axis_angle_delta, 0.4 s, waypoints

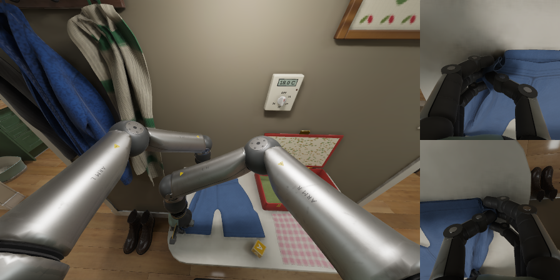R 370 135 17, 1 1 -100, 0 100 1, 0, tips 0 0 138, 23 0 141, 0 15 146, -23 3 142. L 595 63 18, 0 1 -100, 0 -100 -1, 0, tips 0 2 138, 23 -3 143, 0 -16 146, -23 -7 144. Base. Camera 139 6 713, 77 4 -64, 5 -100 0

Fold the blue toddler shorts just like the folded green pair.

right position: 0.0 -0.2 -0.3; rotation: -0.93 0.37 -0.01 0.5; thumb: 0.0 1.6 -1.0; index: 0.0 -0.4 -0.1; middle: 0.0 -1.9 -0.6; ring: 0.0 -0.8 -0.3
left position: 0.0 -0.2 -0.3; rotation: -0.95 0.30 -0.10 0.4; thumb: 0.0 -1.6 -0.9; index: 0.0 0.8 -0.3; middle: 0.0 2.0 -0.7; ring: 0.0 1.0 -0.4
base: 0.0 0.0 0.0
